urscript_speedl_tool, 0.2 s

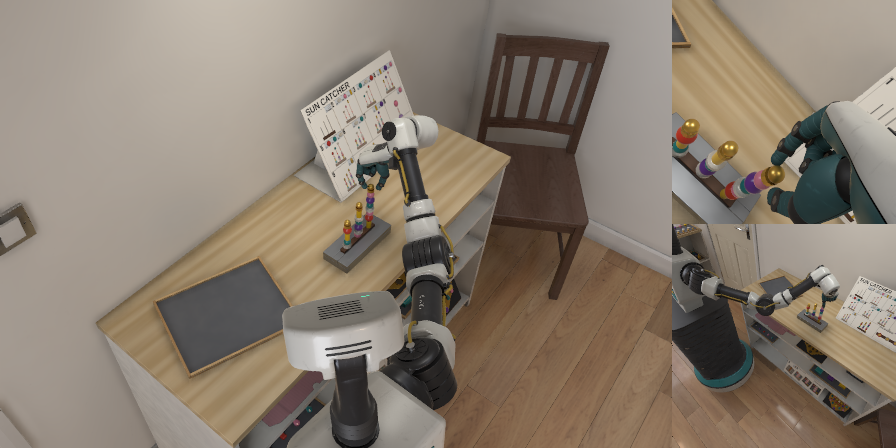R 95 1069 1177, 0 100 0, -90 0 43, 10, tips 10 29 124, 21 62 126, 7 45 71, -10 40 64, -21 40 56. Base. Camera 2063, 0 72 70, 100 0 0

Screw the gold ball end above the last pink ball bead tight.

speedl(in_tool([0.000, 0.000, 0.000, 0.00, 0.00, 0.00]), a=5)
rq_move(252)
set_thumb([-0.009, 0.022, 0.001])
set_index([0.013, -0.025, 0.001])
set_middle([0.000, 0.000, 0.000])
set_ring([0.000, 0.000, 0.000])
set_little([0.000, 0.000, 0.000])
set_base([0.000, 0.000, 0.00])
